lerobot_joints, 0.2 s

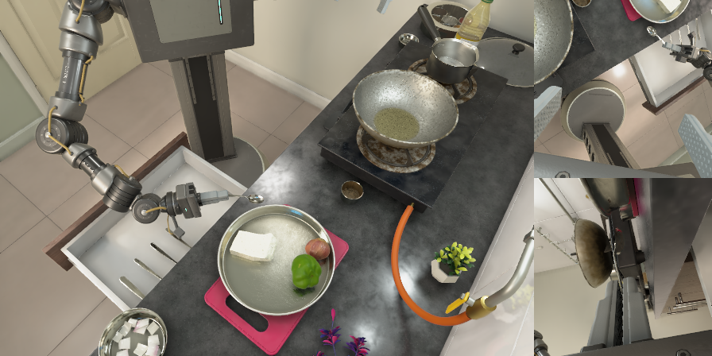R joints 48 29 -70 74 -17 42 -45, 575 -25 166, 9 100 4, 1 4 -100, 3. L joints 165 41 -134 93 -76 59 138, 454 333 611, 18 -36 -92, -5 -93 35, 110. Torso joints 741. Camera 1138 -60 1053, -55 15 -82, 26 97 1
{"right_j1.pos": 48.0, "right_j2.pos": 29.2, "right_j3.pos": -70.5, "right_j4.pos": 74.4, "right_j5.pos": -16.5, "right_j6.pos": 41.9, "right_j7.pos": -44.6, "right_grip.pos": 3, "left_j1.pos": 165.0, "left_j2.pos": 41.2, "left_j3.pos": -133.9, "left_j4.pos": 92.9, "left_j5.pos": -75.6, "left_j6.pos": 59.3, "left_j7.pos": 138.4, "left_grip.pos": 100, "t1.pos": 740.8}

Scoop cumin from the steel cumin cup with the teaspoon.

{"right_j1.pos": 51.7, "right_j2.pos": 32.5, "right_j3.pos": -69.9, "right_j4.pos": 86.9, "right_j5.pos": -18.9, "right_j6.pos": 25.2, "right_j7.pos": -33.3, "right_grip.pos": 0, "left_j1.pos": 165.0, "left_j2.pos": 41.2, "left_j3.pos": -134.1, "left_j4.pos": 92.8, "left_j5.pos": -75.6, "left_j6.pos": 59.3, "left_j7.pos": 138.3, "left_grip.pos": 100, "t1.pos": 740.5}
